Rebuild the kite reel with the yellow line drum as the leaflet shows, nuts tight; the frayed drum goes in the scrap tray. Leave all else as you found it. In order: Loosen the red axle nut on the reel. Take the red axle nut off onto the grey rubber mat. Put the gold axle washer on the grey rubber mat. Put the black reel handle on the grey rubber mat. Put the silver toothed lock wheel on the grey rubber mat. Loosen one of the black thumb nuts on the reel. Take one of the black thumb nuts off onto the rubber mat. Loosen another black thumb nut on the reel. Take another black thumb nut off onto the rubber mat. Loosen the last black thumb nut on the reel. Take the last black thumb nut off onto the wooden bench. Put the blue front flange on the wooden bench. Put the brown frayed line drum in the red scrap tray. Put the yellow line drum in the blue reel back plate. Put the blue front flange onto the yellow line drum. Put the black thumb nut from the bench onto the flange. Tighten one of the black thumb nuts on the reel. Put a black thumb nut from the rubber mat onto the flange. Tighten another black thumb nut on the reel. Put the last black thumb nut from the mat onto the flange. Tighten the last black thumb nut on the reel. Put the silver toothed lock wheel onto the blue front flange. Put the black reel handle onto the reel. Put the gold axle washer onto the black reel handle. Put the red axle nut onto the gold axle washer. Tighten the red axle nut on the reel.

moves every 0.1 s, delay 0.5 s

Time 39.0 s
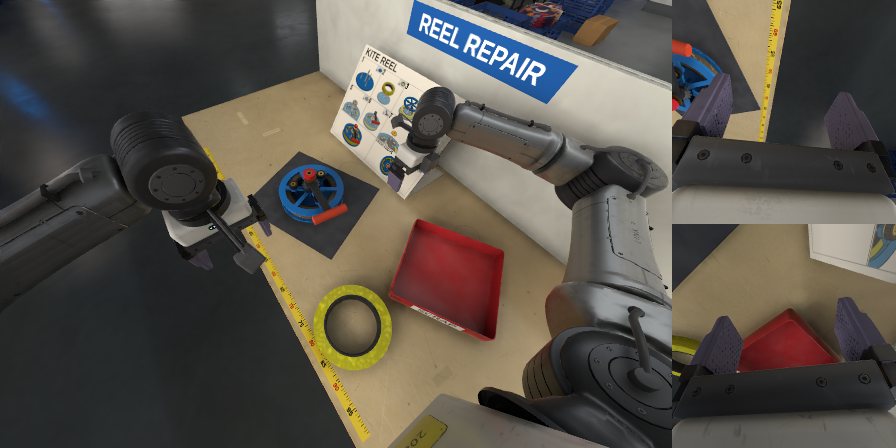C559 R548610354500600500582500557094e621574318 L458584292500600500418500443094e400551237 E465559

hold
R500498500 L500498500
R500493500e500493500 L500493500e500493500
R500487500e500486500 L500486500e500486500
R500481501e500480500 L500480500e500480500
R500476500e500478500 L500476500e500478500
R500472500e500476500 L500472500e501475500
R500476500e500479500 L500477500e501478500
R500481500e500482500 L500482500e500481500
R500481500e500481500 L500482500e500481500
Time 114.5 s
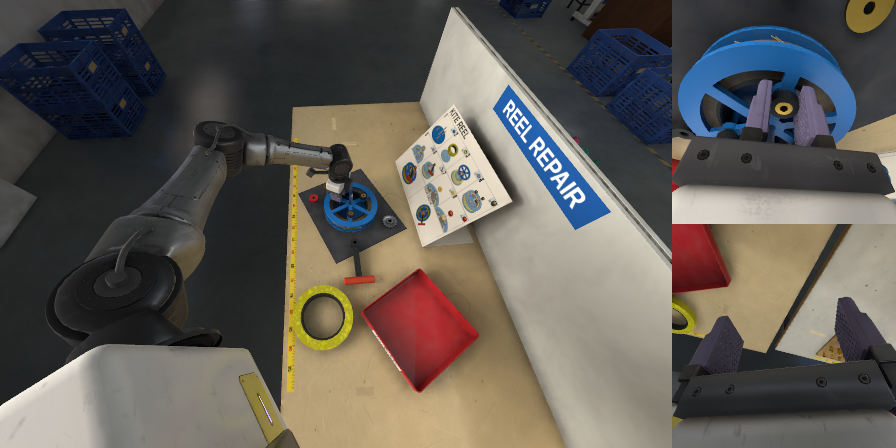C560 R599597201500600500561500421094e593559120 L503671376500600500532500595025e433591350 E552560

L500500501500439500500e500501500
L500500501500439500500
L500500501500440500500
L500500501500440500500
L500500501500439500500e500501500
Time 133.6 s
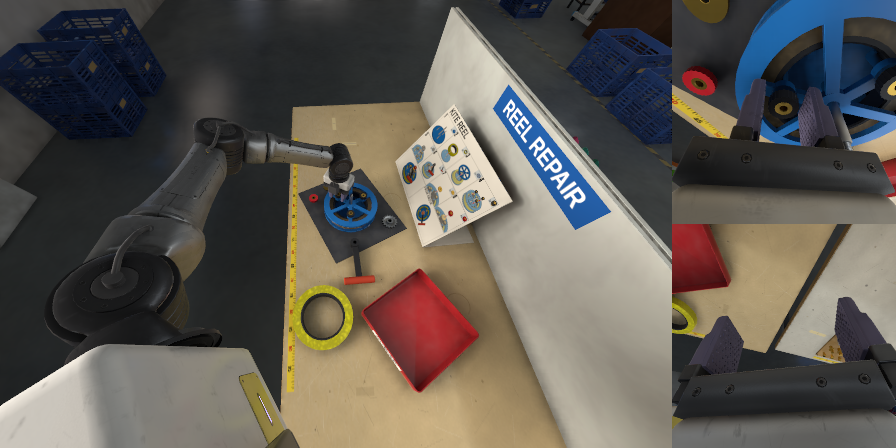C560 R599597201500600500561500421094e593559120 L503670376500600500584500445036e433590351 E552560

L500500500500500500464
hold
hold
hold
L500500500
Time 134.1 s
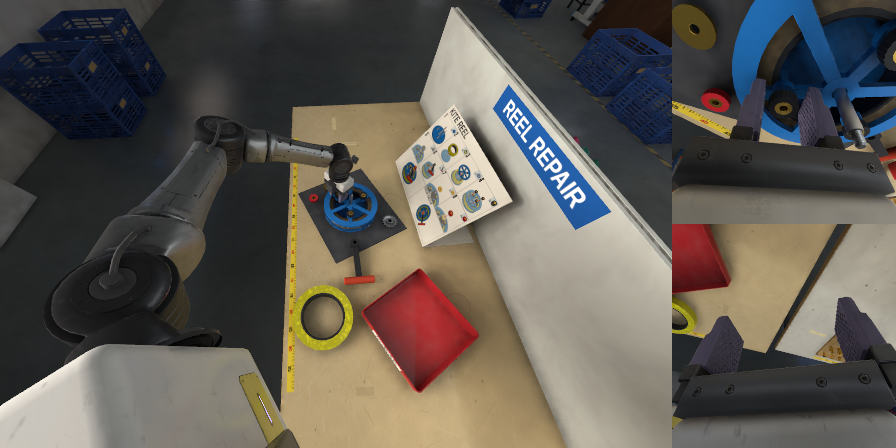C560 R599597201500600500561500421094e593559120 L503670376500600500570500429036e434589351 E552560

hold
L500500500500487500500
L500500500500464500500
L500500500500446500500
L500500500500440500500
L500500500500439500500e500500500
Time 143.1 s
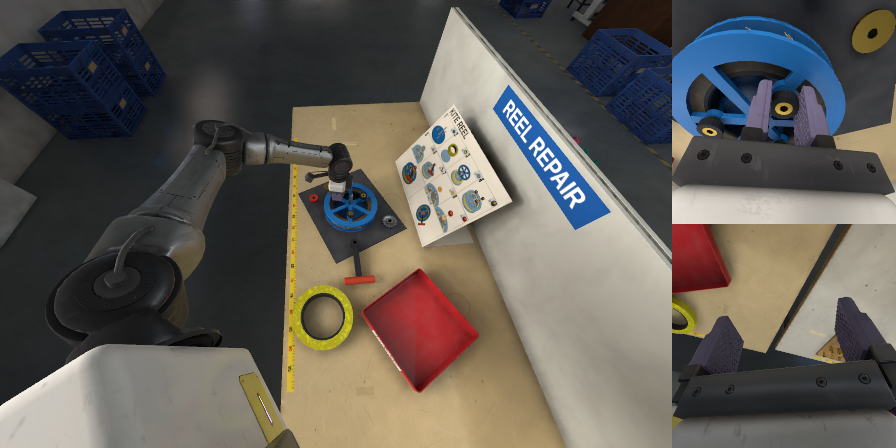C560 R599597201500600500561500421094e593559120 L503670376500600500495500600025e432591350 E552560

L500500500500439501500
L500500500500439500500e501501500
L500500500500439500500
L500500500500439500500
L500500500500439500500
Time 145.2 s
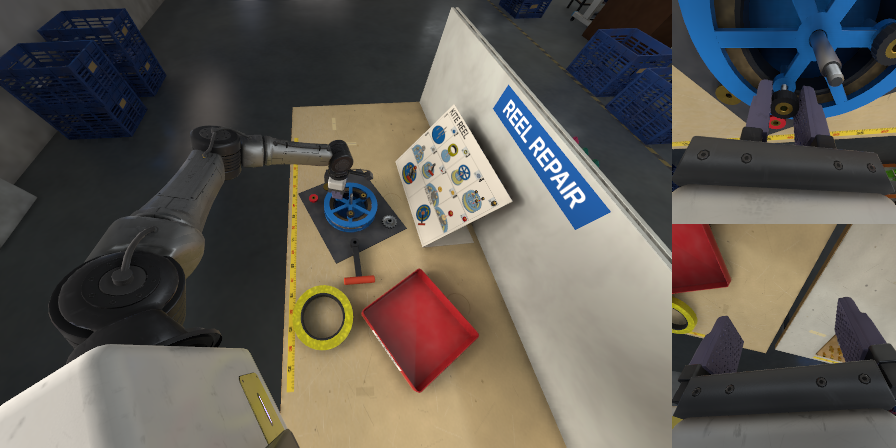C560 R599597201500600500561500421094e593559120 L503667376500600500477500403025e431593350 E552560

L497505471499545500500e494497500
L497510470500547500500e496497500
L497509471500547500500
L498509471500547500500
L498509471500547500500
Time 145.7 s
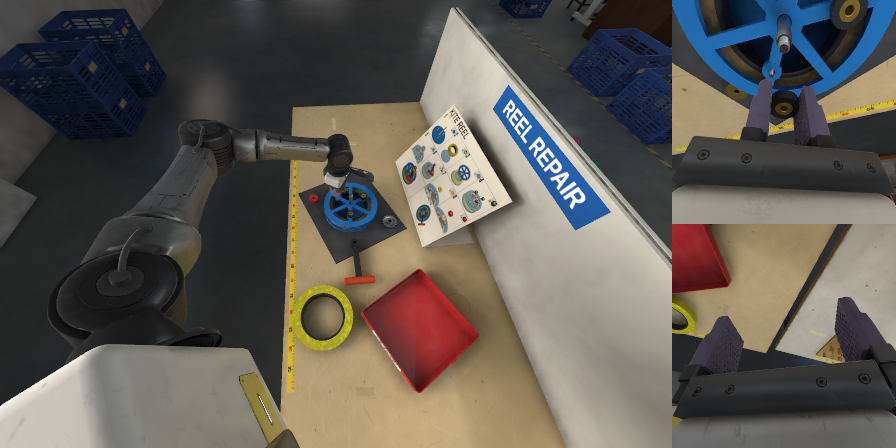C560 R599597201500600500561500421094e593559119 L502658369500600500442500419025e426589350 E552560

L497509471499547500500
L497509471499547501500
L497510471500547500500
L498511471500547500500e503502500
L498517473500544500500e506504500
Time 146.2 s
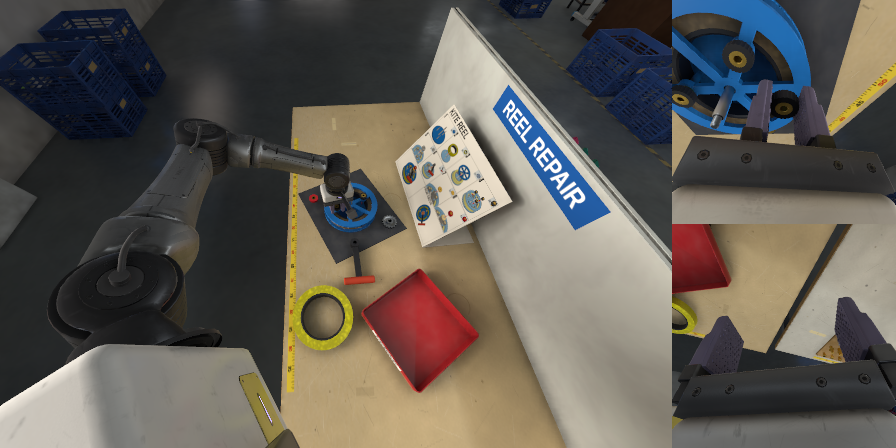C560 R599597201500600500561500421094e593559120 L501663354500600500400500491025e424589350 E552560

L498523476499539500500e508509499
L498528485499525500500e508512498
L499529494e508512498
L500524500
L500516501
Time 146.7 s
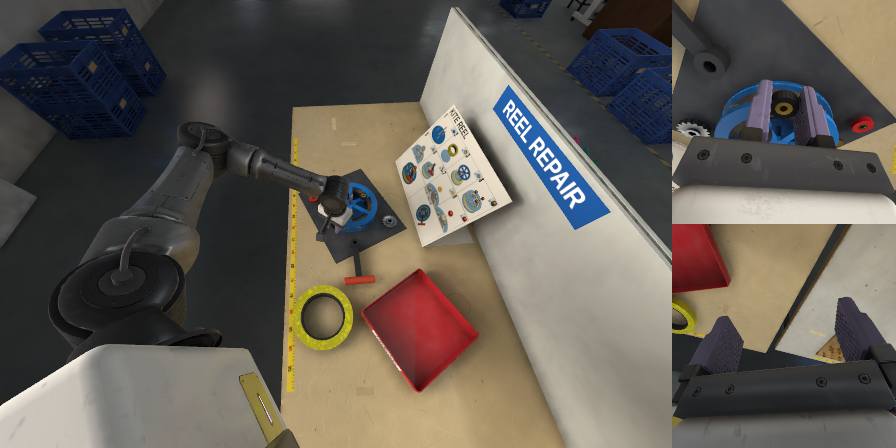C560 R599597201500600500561500421094e593559120 L499668340500600500422500562025e424591349 E552560

L500508500
hold
hold
L500500500501500500517
hold
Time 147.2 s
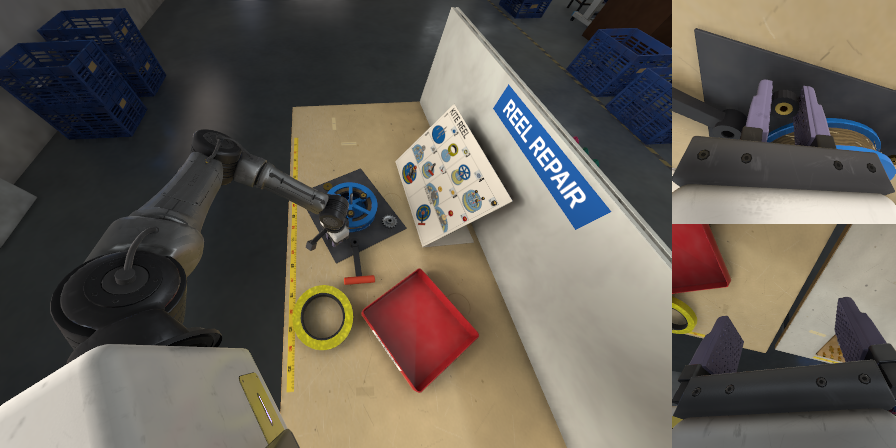C560 R599597201500600500561500421094e593559120 L499682335500600499443500583025e428596349 E552560

hold
hold
hold
hold
L500498500
L500490500
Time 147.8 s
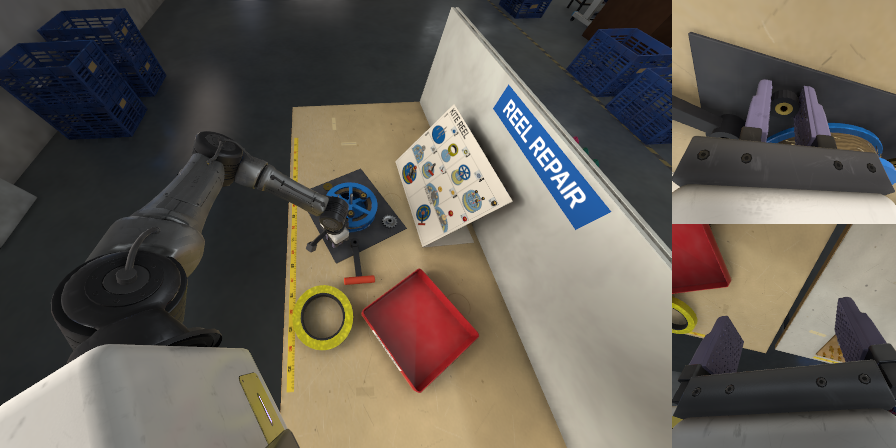C560 R599597201500600500561500421094e593559120 L499682335500600500443500582034e429597348 E552560

L500479501500502500500
L501469503500508500500
L503464504499517500500
L506470507499530500500
L507480509500542500500
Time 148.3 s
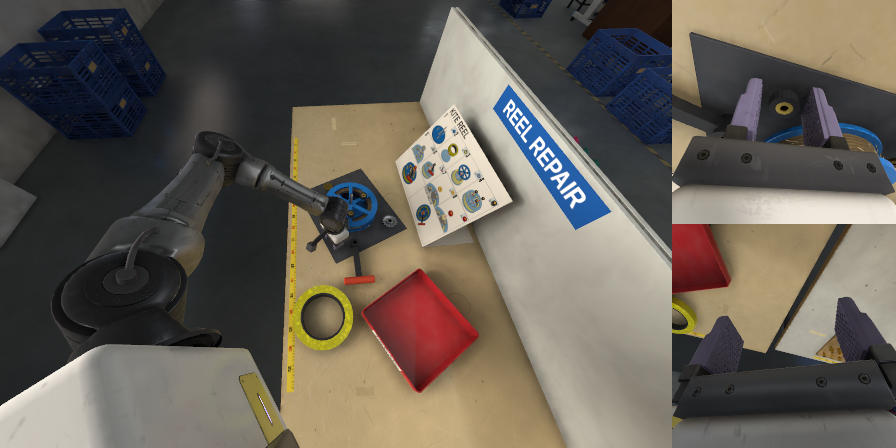C560 R599597200500600500561500421094e593559120 L499681335500600500443500582042e428596349 E552560

L508488510500547500500e506490503
L507491510500548500500e507490503
L508492511500548500500
L508492511500549500500
L508492510500549500500
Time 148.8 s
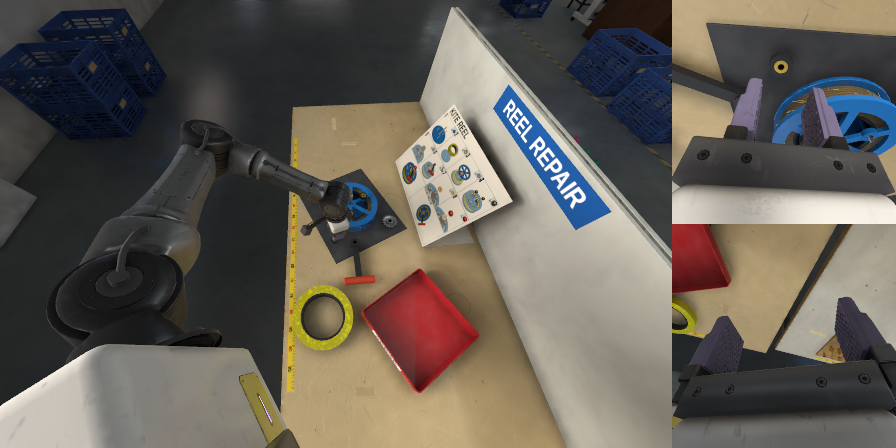C560 R599597201500600500561500421094e593559120 L501666338500600500481500598042e426589350 E552560

L508492510500548500500
L508492511500548500500
L508492511500548500500e507493502
L507492511500548500500e506492502
L507492511500548500500e507492502
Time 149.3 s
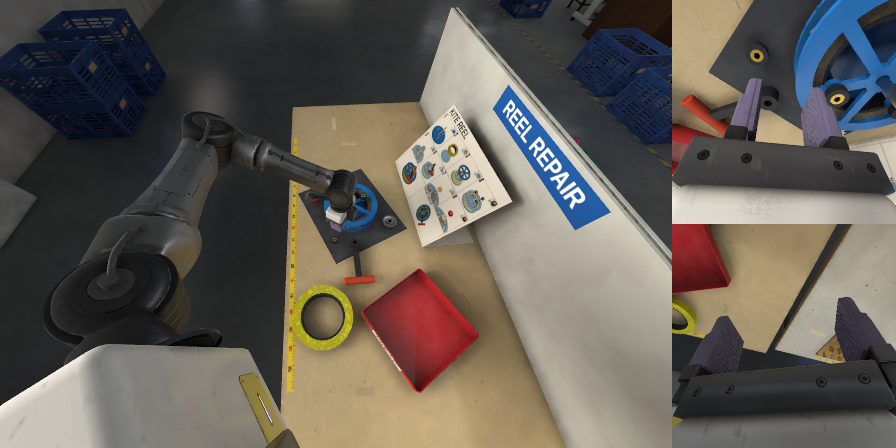C560 R599597201500600500561500421094e593559120 L505662343500600500556500583042e429586351 E552560

L507493510500549500500e507493502
L508493510500549499500
L508494511500548499500
L508497511500547500500
L507505509500543500500
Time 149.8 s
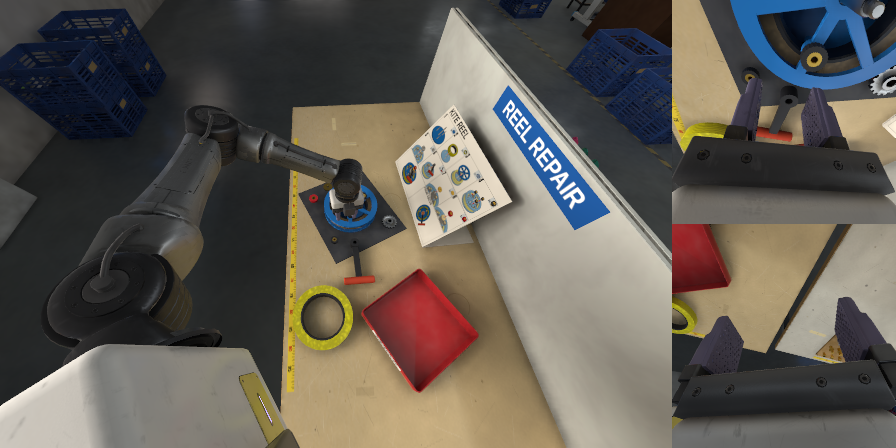C560 R599597201500600500561500421094e593559120 L508658348500600500599500511042e432583352 E552560

L506514507500536500500
L503520504500521500500
L501521502
L499514500
hold
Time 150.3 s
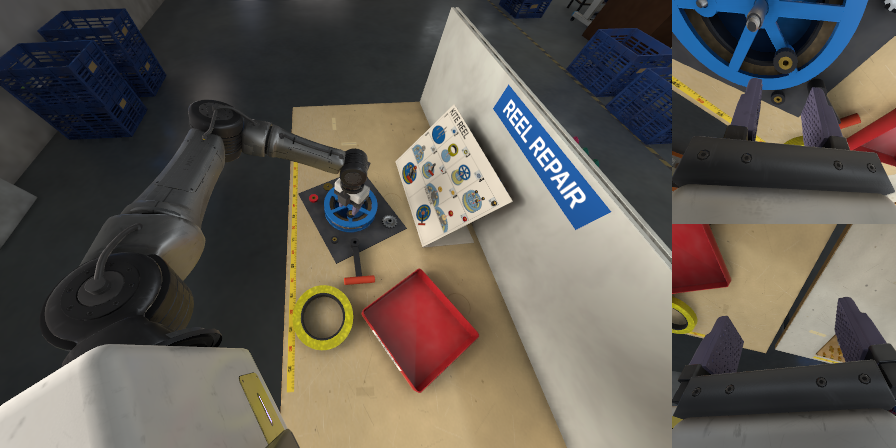C560 R599597201500600500561500421094e593559120 L513656354500600500568500426042e437581353 E552560

hold
hold
L500508500
L500515500e504504499
L500518500e506505499
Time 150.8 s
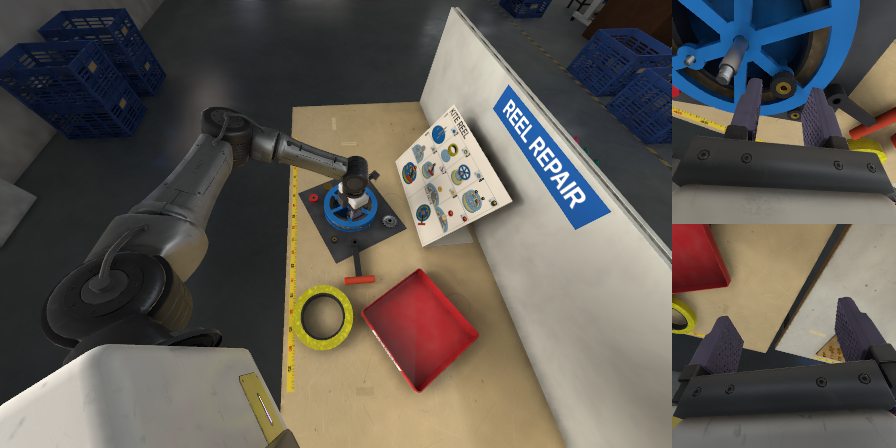C560 R599597201500600500561500421094e593559120 L514664355500600500553500415042e439584352 E552560

L501515501
L500510501
hold
hold
hold
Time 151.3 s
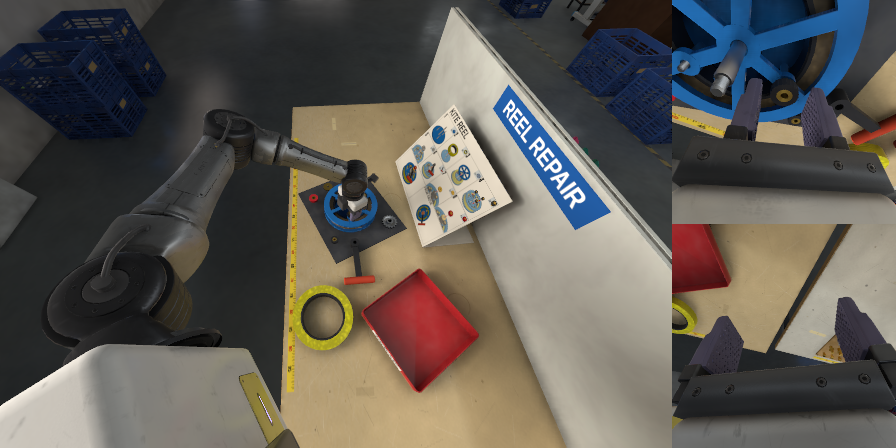C560 R599597200500600500561500421094e593559120 L513669355500600500553500415042e440586352 E552560

L500500500501501500460
L500500499500501500460
L500500499500500500460
hold
hold
L500500500500500500468
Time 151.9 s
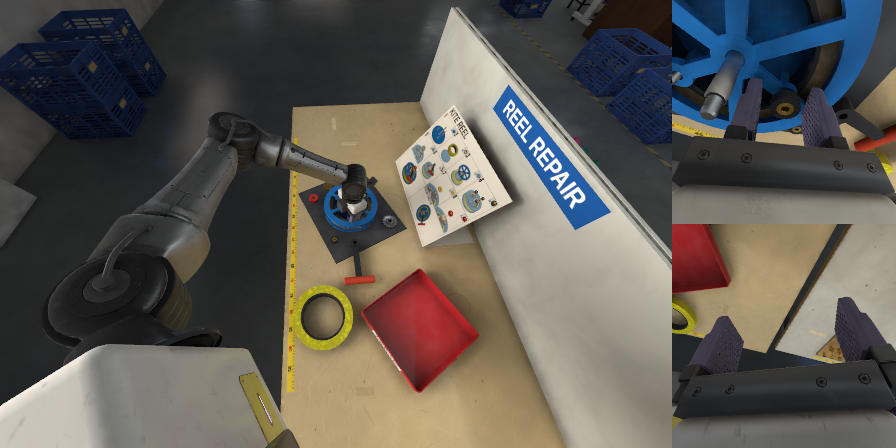C560 R599597201500600500561500421094e593559120 L513671356500600500553500415042e441587352 E552560

hold
hold
hold
L500501500
L500502500500496500500
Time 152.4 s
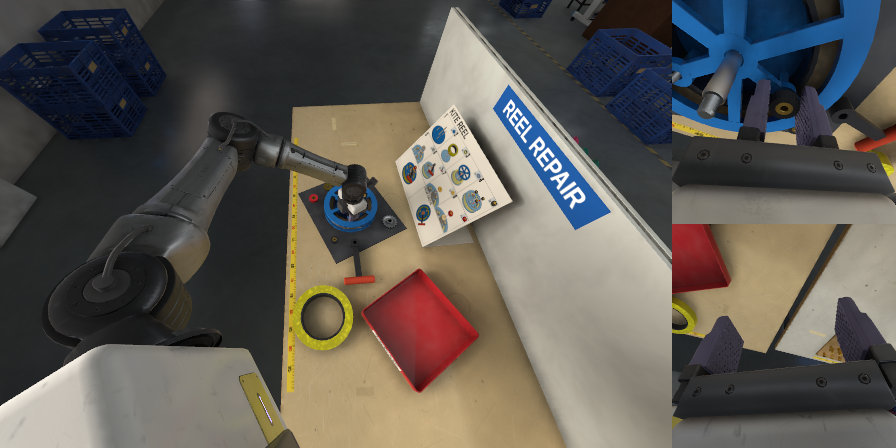C560 R599597201500600500561500421094e593559120 L514671355500600500553500415027e441587352 E552560

L500502501500476500500
L500502501500453500500
L500502501500441500500e498504499
L500502500500438500500
L500501500500438500500
L500501500500438500500e498504499
L500500501500439500500
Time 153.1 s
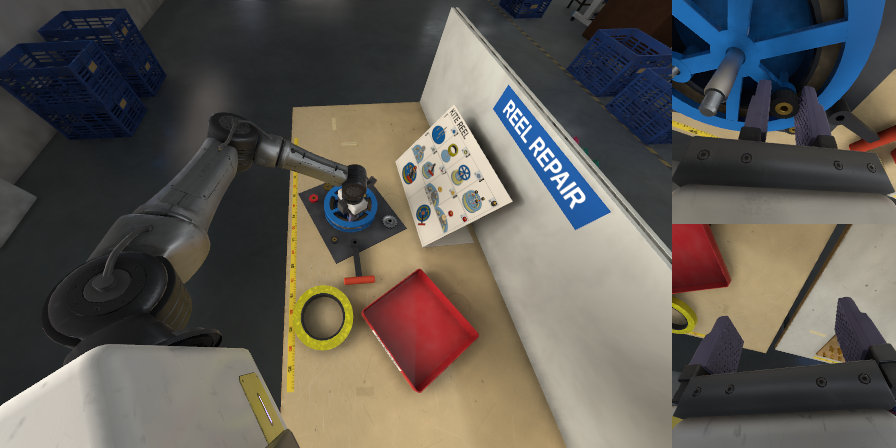C560 R599597201500600500561500421094e593559120 L514671355500600500563500422027e441588352 E552560

L500500501500439500500
L500500501500439500500e498503499
L500500500500439500500
L500500500500439500500
L500500500500439500500e498504499
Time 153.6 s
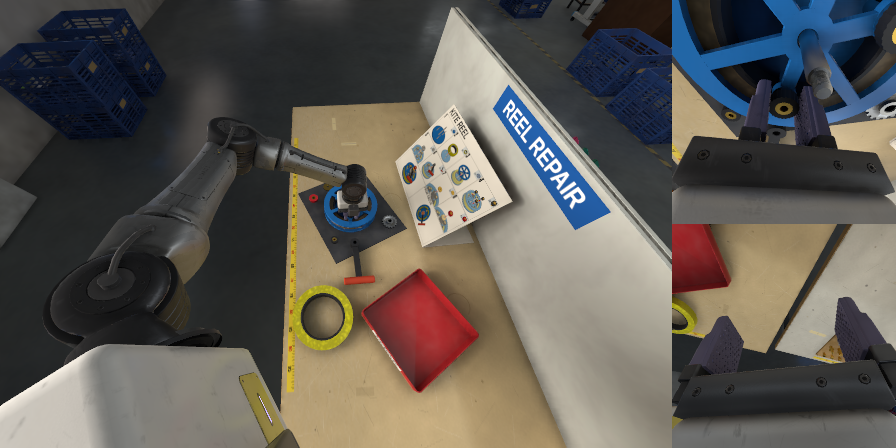C560 R599597201500600500561500421094e593559120 L514671355500600500596500530027e440590351 E552560

L500500501500439500500
L500500501500439500500
L500500500500439500500e500504499
L500500500500439500500
L500500500500439500500
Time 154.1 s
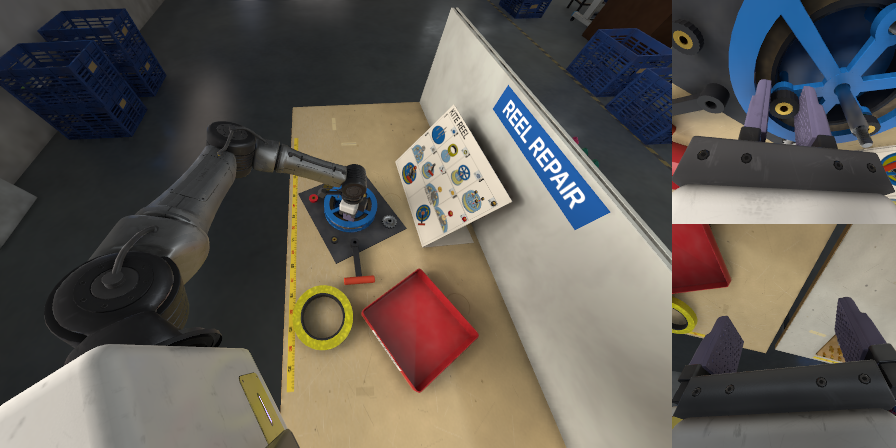C560 R599597201500600500561500421094e593559120 L514671355500600500517500599027e439592351 E552560

L500500500500439500500e499504499
L500500500500439500500
L500500500500439500500
L500500500500439500500
L500500500500439500500e500503499
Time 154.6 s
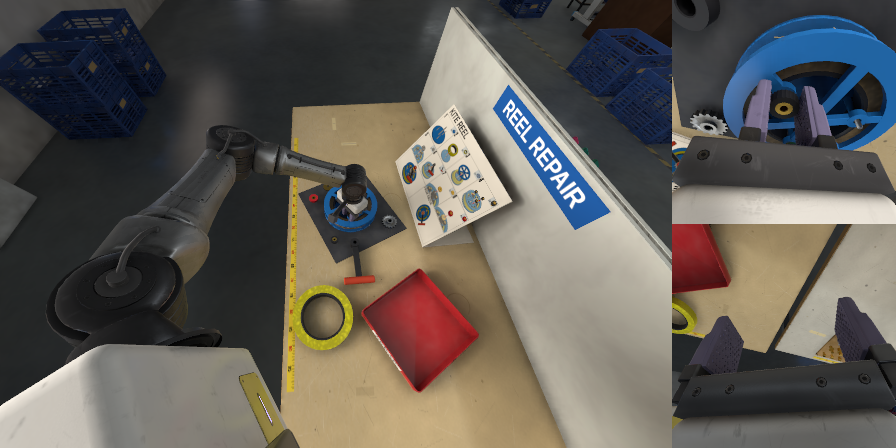C560 R599597201500600500561500421094e593559120 L514671355500600500420500560027e438595350 E552560

L500500500500440500500
L500500500500443500500
L500500500500463500500
hold
L500500500500498500500
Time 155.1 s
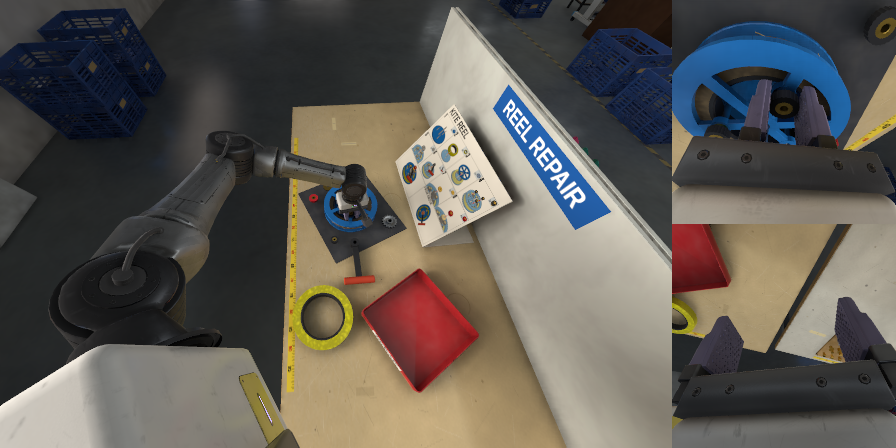C560 R599597201500600500561500421094e593559120 L514671355500600500410500456027e437597349 E552560

hold
L500500500500500500510
L500500500500500500509
hold
hold
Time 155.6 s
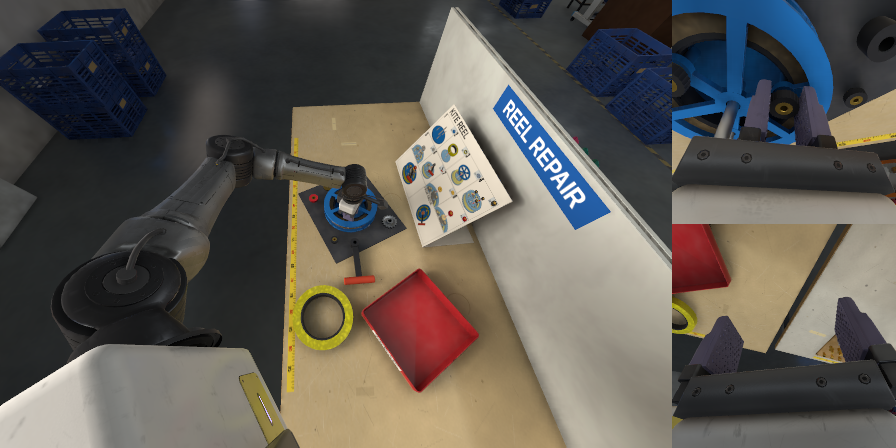C560 R599597201500600500561500421094e593559120 L514671355500600500456500410027e436599349 E552560

L500500500500504500500
L500500500500524500500
L500500500500547500500e502494502
L500500500500559500500
L500499501500562500500
L500500500500562500500
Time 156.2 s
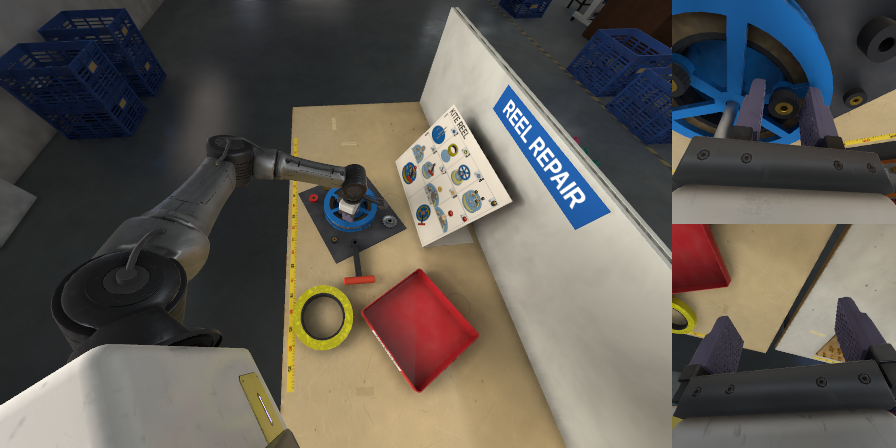C560 R599597201500600500561500421094e593559120 L514671355500600500456500410036e436599349 E552560

L500500500500562500500e502494502
L500500500500562501500
L500499501500561501500
L500500500500561500500e503494502
L500500500499562500500
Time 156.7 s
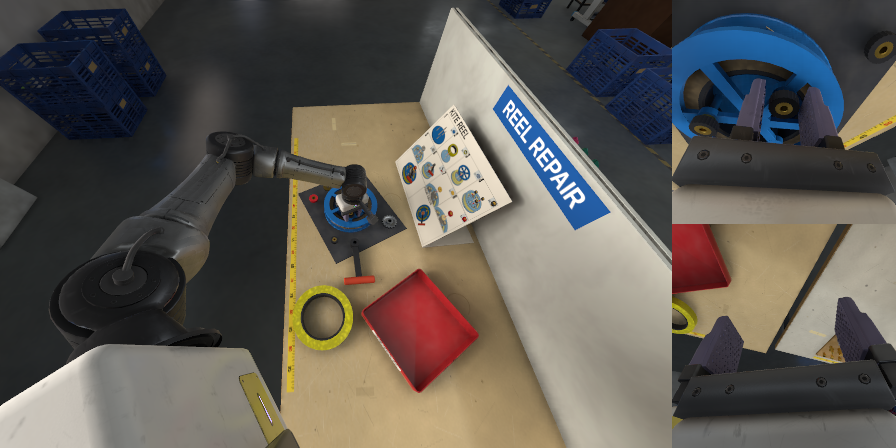C560 R599597201500600500561500421094e593559120 L514671356500600500402500478036e437596349 E552560

L500500500500562500500
L500500500500562500500
L500500500500562500500e503494502
L500500500500561500500
L501500500500561500500
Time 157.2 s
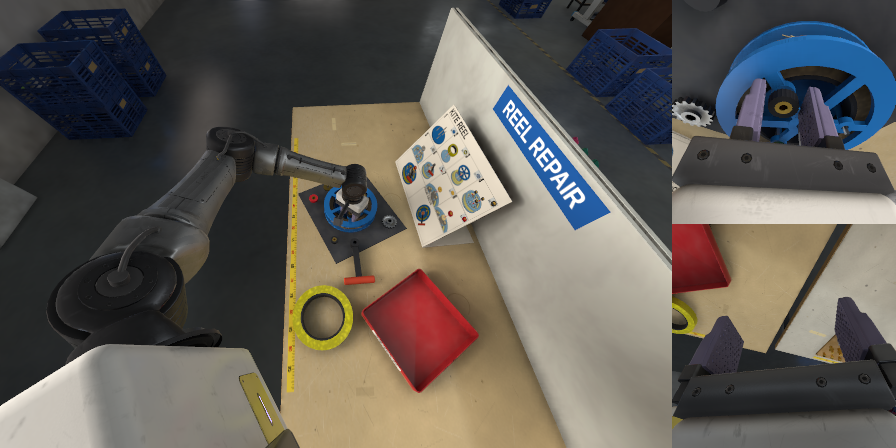C560 R599597200500600500561500421094e593559120 L514671355500600500437500578036e438593350 E552560

L500500499500562500500
L500500500500562500500e503496501
L500500500500562500500
L500500500500562500500
L500500500500561500500e502496501
